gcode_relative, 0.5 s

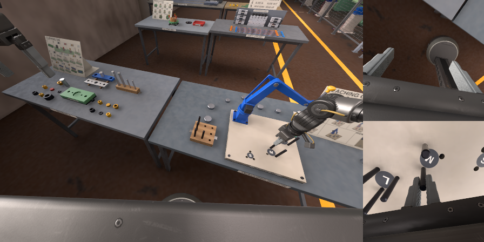R 455 -522 67, 0 0 -100, -42 91 0, 11. L 420 435 492, 0 0 -100, 0 -100 0, 110. Base. Head 2 52. Camera 125 2 672, 61 2 -79, 3 -100 0

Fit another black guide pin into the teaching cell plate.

T1 G91 G1 X0.0 Y0.0 Z0.0 A0.0 B0.1 C0.5 S28.1
